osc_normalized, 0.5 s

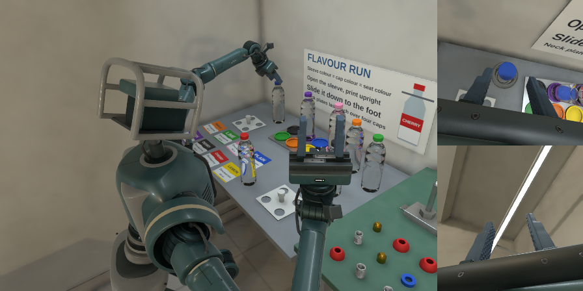R 331 -297 504, 1 1 100, 91 -42 0, 50. L 607 582 234, 55 14 -82, 25 -97 0, 55. Base. Camera 71 -734 788, 14 84 -53, 96 -24 -13

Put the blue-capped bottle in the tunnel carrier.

[0.000, 0.000, 0.000, 0.000, 0.000, 0.000, 0.09, 0.107, 0.054, -0.153, 0.005, 0.013, 0.001, 0.17, 0.000, 0.000, 0.000]
